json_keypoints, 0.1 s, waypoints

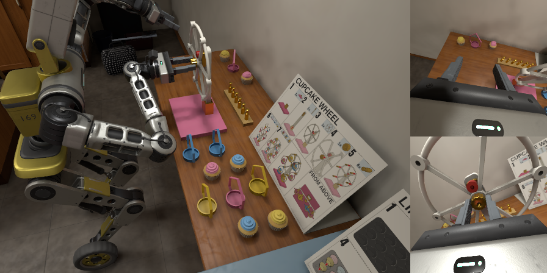R 487 -13 257, 100 -2 1, -2 -97 -24, 32. L 484 255 301, 81 8 -58, 5 -100 -7, 70. Base. Camera 274 -897 768, 21 69 -70, 96 -29 0
{"right": {"points": [366.7, -10.1, 254.8, 487.1, 12.8, 262.8, 486.2, -37.9, 250.4]}, "left": {"points": [386.3, 245.9, 371.0, 485.7, 210.7, 298.3, 481.6, 300.1, 304.6]}, "base": [0.0, 0.0, 0.000]}

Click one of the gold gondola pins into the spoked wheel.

{"right": {"points": [367.0, -10.1, 253.8, 487.0, 4.4, 272.2, 486.9, -28.8, 238.4]}, "left": {"points": [386.9, 245.7, 370.1, 486.2, 210.5, 297.3, 482.1, 299.9, 303.6]}, "base": [0.0, 0.1, 0.000]}
